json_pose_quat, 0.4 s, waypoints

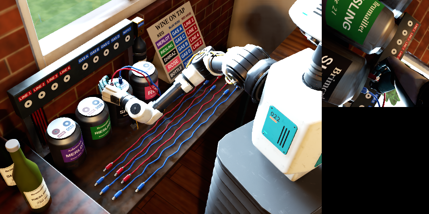R 206 -698 221, -44 -89 -11, 89 -44 6, 20, tips 16 29 124, 21 64 126, 4 64 125, -13 64 121, -28 66 109. Base. Camera 608 303 1187, -38 -58 -72, -84 53 1
{"arm": {"position": [0.206, -0.698, 0.221], "rotation": [0.372, 0.643, 0.373, -0.555], "gripper": 0.020, "thumb": [0.016, 0.029, 0.124], "index": [0.021, 0.064, 0.126], "middle": [0.004, 0.064, 0.125], "ring": [-0.013, 0.064, 0.121], "little": [-0.028, 0.066, 0.109]}, "base": [0.000, 0.000, 0.000]}

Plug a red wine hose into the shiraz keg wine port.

{"arm": {"gripper": 0.009, "thumb": [0.015, 0.034, 0.124], "index": [0.021, 0.058, 0.126], "middle": [0.004, 0.059, 0.125], "ring": [-0.013, 0.059, 0.121], "little": [-0.028, 0.060, 0.109]}}
